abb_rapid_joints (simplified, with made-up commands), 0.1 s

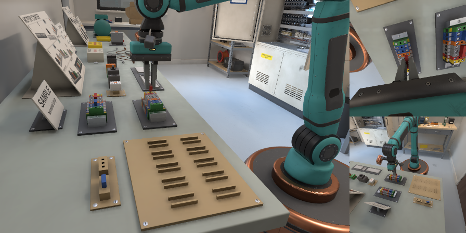R joints 14 9 96 0 75 85, 723 -160 94, 0 1 -100, 99 -16 0, 7. Camera 973 490 312, -42 -80 -42, -90 44 5
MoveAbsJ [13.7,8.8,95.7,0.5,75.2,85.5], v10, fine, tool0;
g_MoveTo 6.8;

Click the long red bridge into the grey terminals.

MoveAbsJ [15.2,8.2,97.6,0.1,74.1,84.0], v200, fine, tool0;
g_MoveTo 0.0;
